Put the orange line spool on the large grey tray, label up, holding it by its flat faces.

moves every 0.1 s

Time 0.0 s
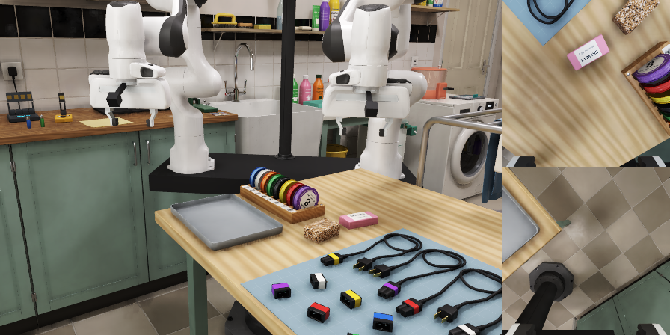C516 R422550514500600500401500512080e436455624 L565553499500600500401500512080e609456601

R500500500500500500460
R507501501500502500460
R518502501500505500460
R531504502500509500460
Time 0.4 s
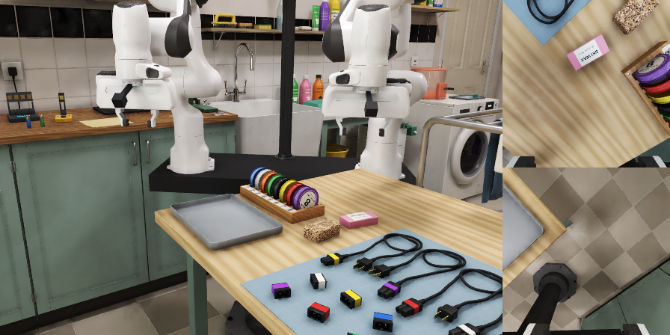C516 R427551514500600500402500518046e437455625 L565553499500600500401500512080e609456601

R540506503500512500460
R547507504500514500467
R550508504500515500500
R551509504500514500500
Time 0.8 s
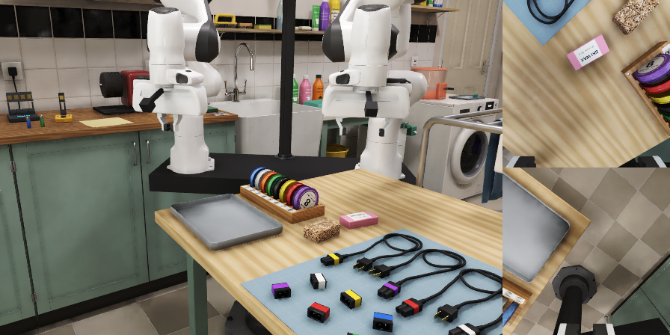C516 R448554516500600500408500540005e440455625 L565553499500600500401500512080e609456601

R551510504500514500500
R551511504500515499500
R551512504500515499500
R550513504500514500500
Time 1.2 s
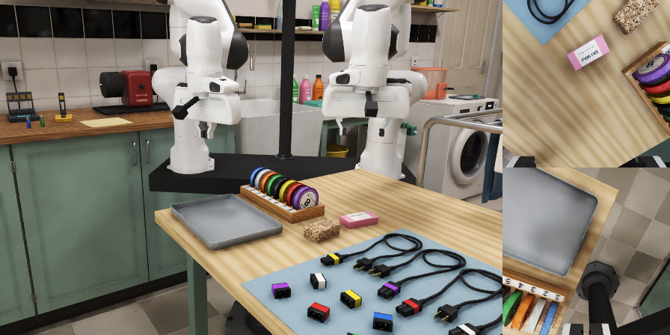C516 R471559517500600500420500560004e444456622 L565553499500600500401500512080e609456601

R550515504500514500500
R548518504500515499500
R545522503500514499500
R539524503500513500500
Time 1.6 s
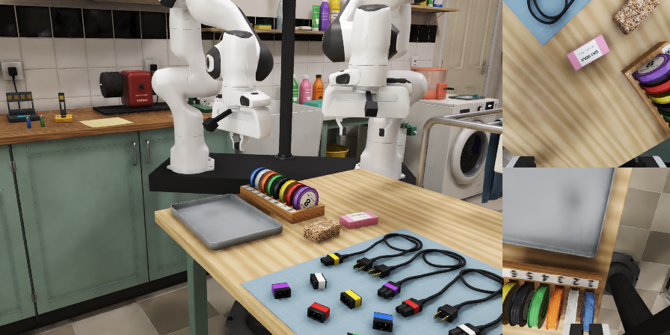C516 R492568519500600501436499577004e448459614 L565553499500600500401500512080e609456601

R531523503499511500500
R520519502499508499500
R512516501500505499500
R505510500500503500500
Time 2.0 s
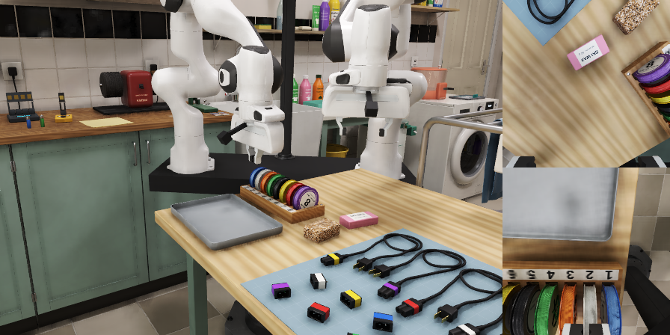C516 R500576520500600501446499584004e452462608 L565553499500600500401500512080e609456601

R502503500
hold
hold
R500502499
R502508493
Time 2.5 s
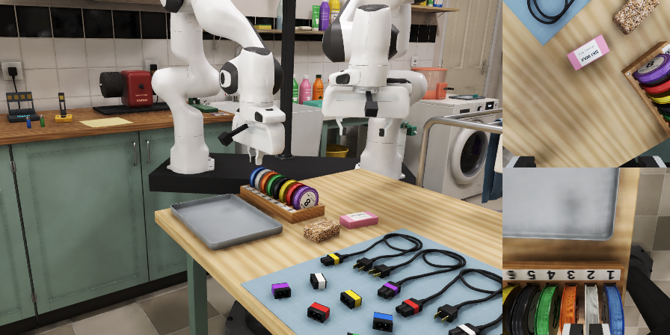C516 R501577519500600500446500584004e452463607 L565553499500600500401500512080e609456601

R504515488
R505519489
R504518493
R504514496
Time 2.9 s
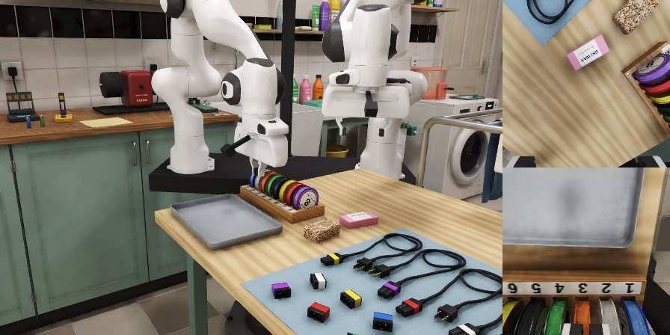C516 R503584515499600500446499584004e454467600 L565553499500600500401500512080e609456601

R503510499
R505506502
R505503504
R505501504
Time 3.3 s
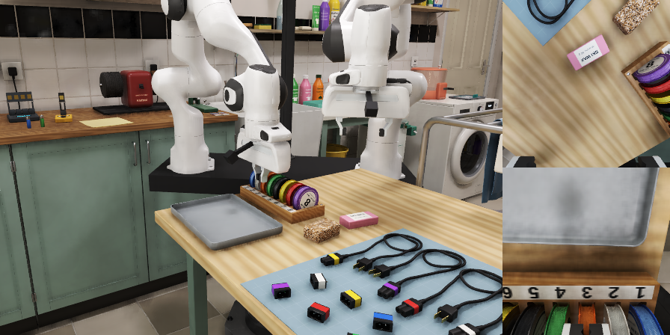C516 R505587515500600500446500584004e455468598 L565553499500600500401500512080e609456601

R504500503500500500516
hold
hold
hold
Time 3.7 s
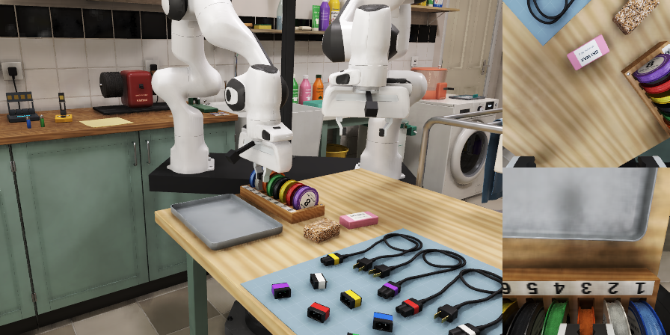C516 R505587516500600500446500584020e455468598 L565553499500600500401500512080e609456601

hold
hold
hold
hold
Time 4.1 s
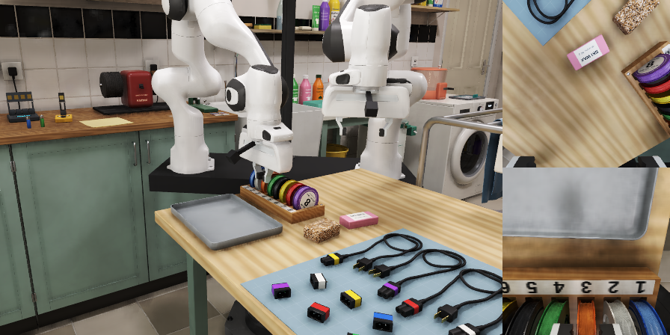C516 R506587516500600500446500584020e456468598 L565553499500600500401500512080e609456601

hold
R500500500500500500497
R502500501
R505500503
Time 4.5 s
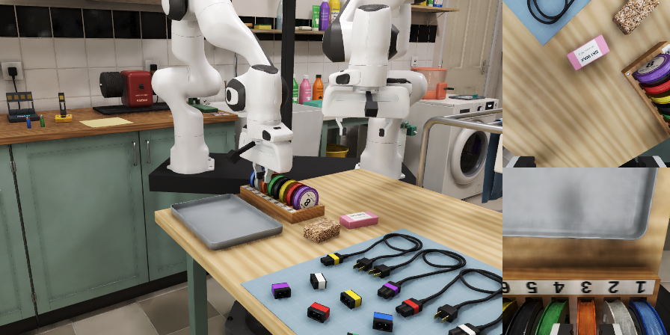C516 R506587516500600500446500584020e456468598 L565553499500600500401500512080e609456601

R508500505
R509500506
R510500507
R510500507
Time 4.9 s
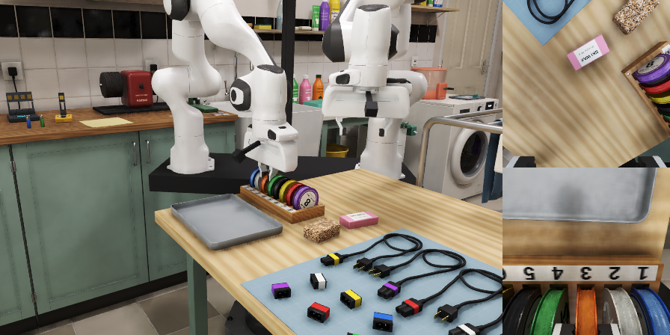C516 R510587519500600500446500584017e457468599 L565553499500600500401500512080e609456601

R509500505
R506500503
R503500502
hold
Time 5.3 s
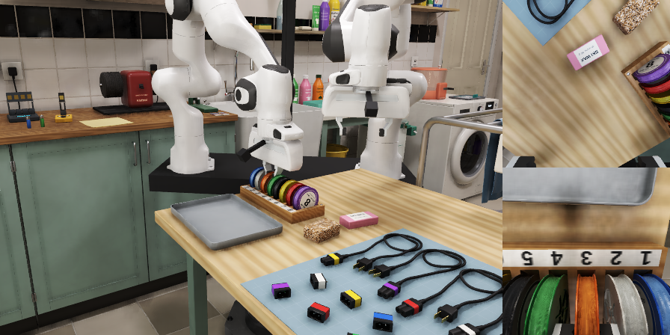C516 R512587521499600500446500584017e458468600 L565553499500600500401500512080e609456601

R500500500500500499491
hold
hold
hold
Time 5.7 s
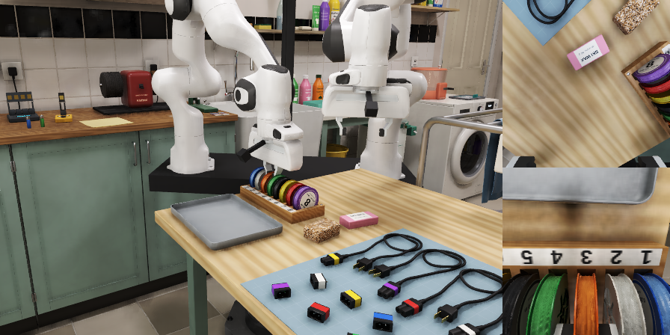C516 R513587521500600500446500584015e458468600 L565553499500600500401500512080e609456601

hold
hold
R500493500
R499484500
R497474498
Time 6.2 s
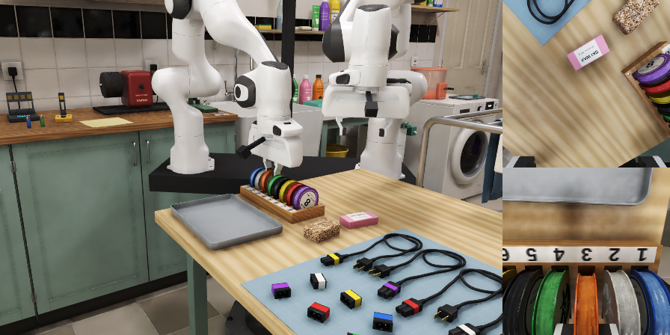C516 R512584521500600500446500584016e457467601 L565553499500600500401500512080e609456601

R492471495
R481471486499500500500
R472477477498500499500
R471487468493501495500
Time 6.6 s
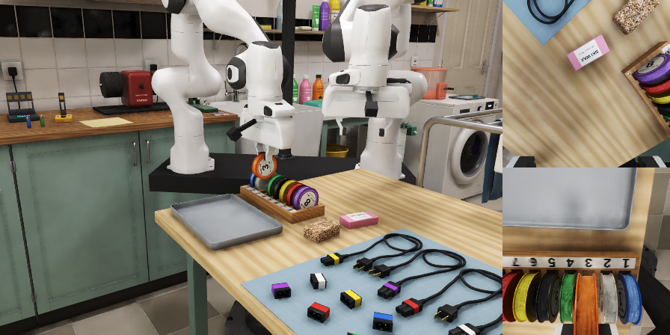C516 R505572515501600498446502584016e453463606 L565553499500600500401500512080e609456601

R475497463487501492500
R479504463485501491500
R482507463484501490500
R484510464484501490500
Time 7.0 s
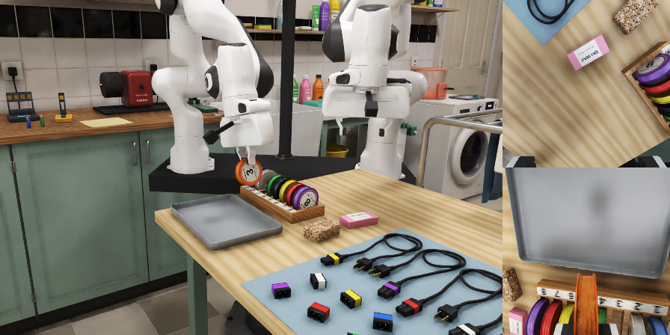C516 R495572498514596477449527582016e449465602 L565553499500600500401500512080e609456601

R485512466484502490500
R487515467484502491500
R488517470485501492500
R491520475487501492500
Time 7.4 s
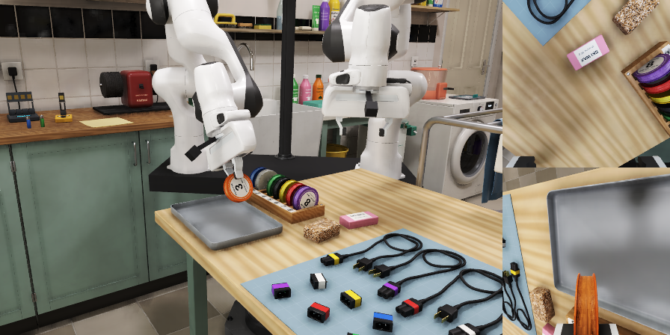C516 R488578484526586456455551573016e444472591 L565553499500600500401500512080e609456601

R493522479489501493500
R496522485492501495500
R499520491494500496500
R500516495
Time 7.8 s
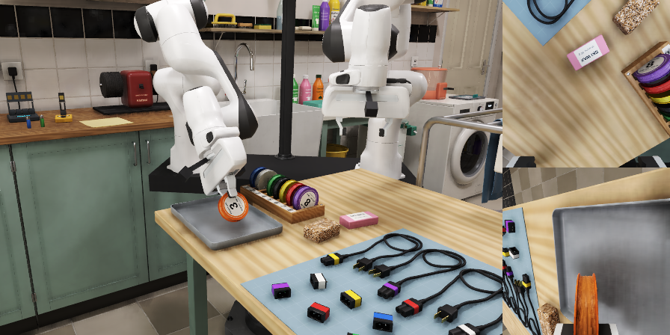C516 R486587477532577445461563567016e437483580 L565553499500600500401500512080e609456601

R500512498
hold
R500501500
hold
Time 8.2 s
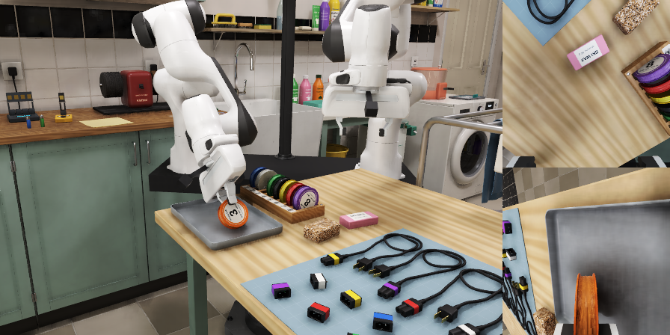C516 R486590476533577445461564566016e437485578 L565553499500600500401500512080e609456601

hold
R500500501500500500540
R500500501500500500540
R500500500500500500540
R500500499500500500540
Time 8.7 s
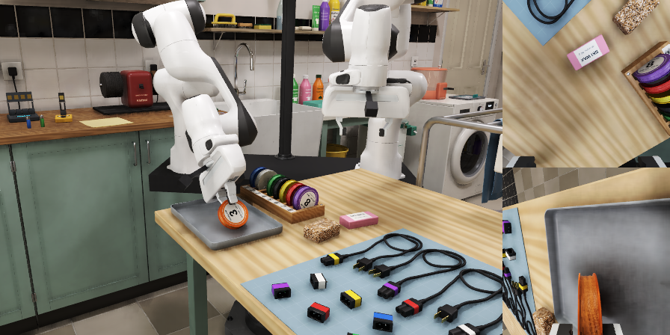C516 R486590476533577445461564566032e437485578 L565553499500600500401500512080e609456601

R500500500500500500528
hold
hold
hold
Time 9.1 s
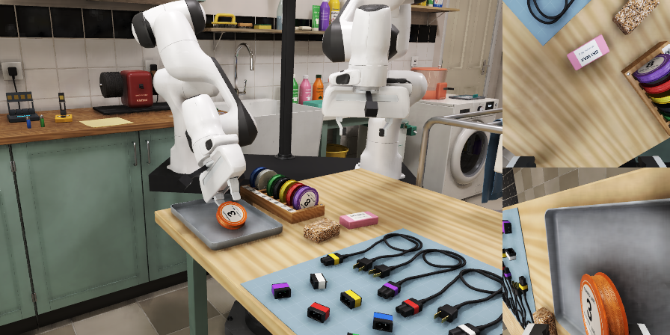C516 R486590476533577445461564566060e437485578 L565553499500600500401500512080e609456601

hold
hold
R500502500
R500505500
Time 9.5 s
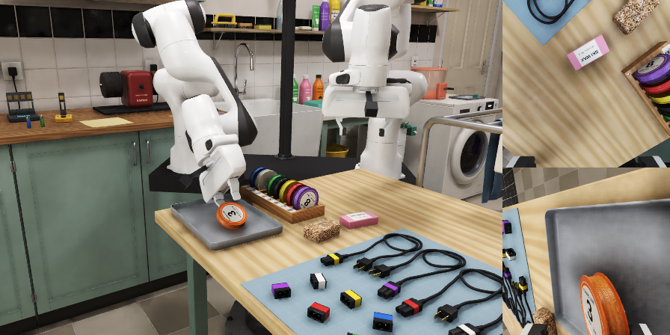C516 R486590476533577445461564566060e437485578 L565553499500600500401500512080e609456601

R499508501
R499508503
R498505504
R497502504
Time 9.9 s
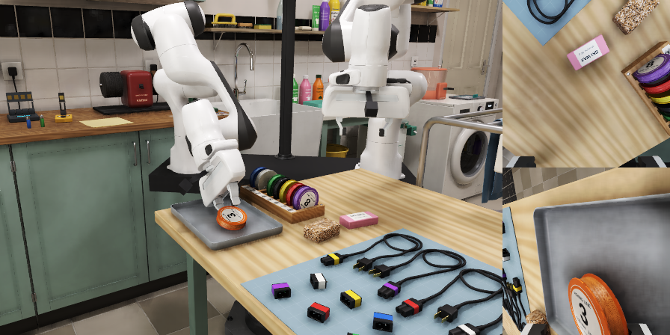C516 R485593477533577445461564566060e436487577 L565553499500600500401500512080e609456601

R496499505
R496497507
R497489507
R496478507
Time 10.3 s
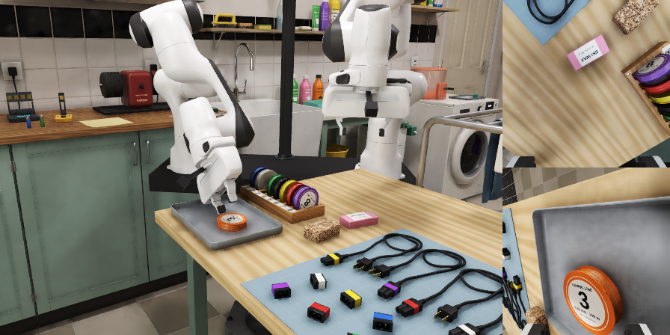C516 R484591480533577444461564566060e434484579 L565553499500600500401500512080e609456601

R495465508500500500520
R495456509
R496453508
R496457506
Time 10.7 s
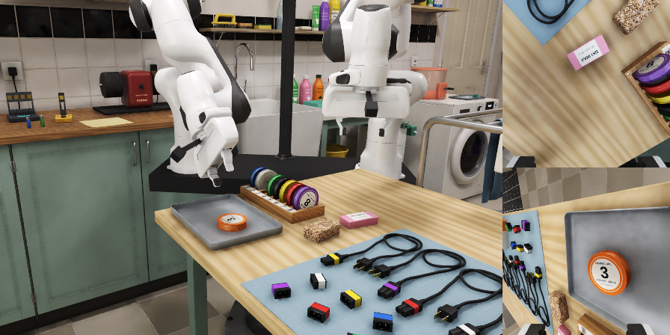C516 R482573484532576444461565566075e433472591 L565553499500600500401500512080e609456601

R497467505
R498480503
R500490500
R500497499
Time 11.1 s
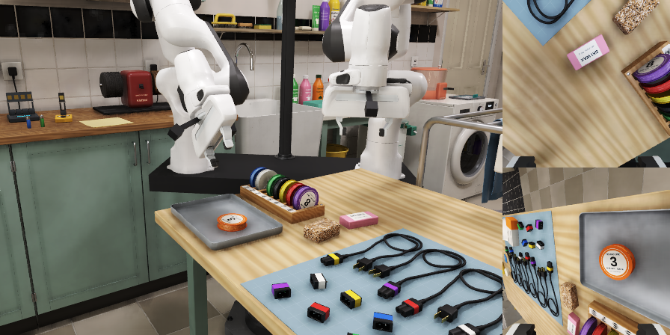C516 R481563485532577444461564566080e432467598 L565553499500600500401500512080e609456601

R500499500
hold
hold
hold
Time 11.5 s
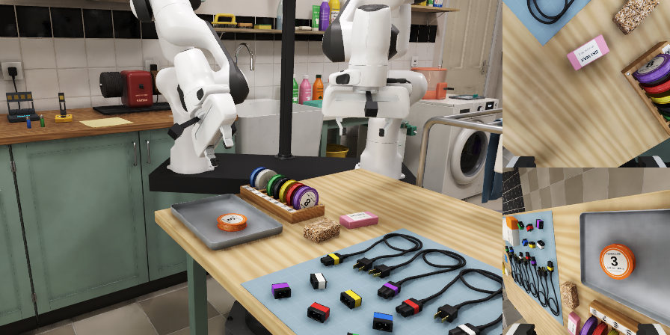C516 R481563485533577444461564566080e432467598 L565553499500600500401500512080e609456601

hold
hold
hold
hold
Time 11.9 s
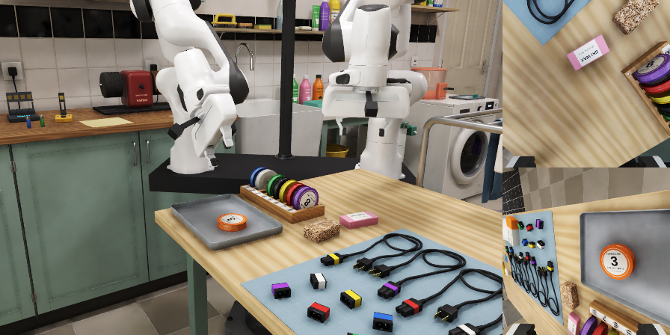C516 R481563485533577444461564566080e431467598 L565553499500600500401500512080e609456601

hold
hold
hold
hold
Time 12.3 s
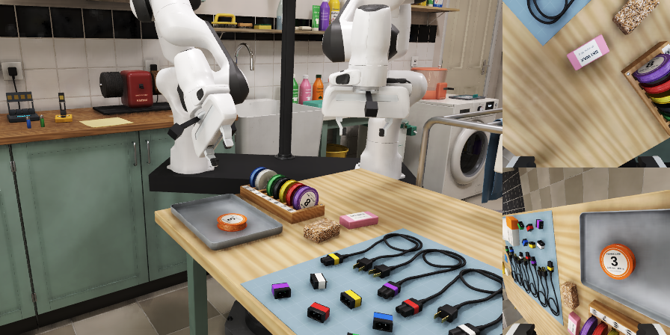C516 R481563485533577444461564566080e431467598 L565553499500600500401500512080e609456601

done
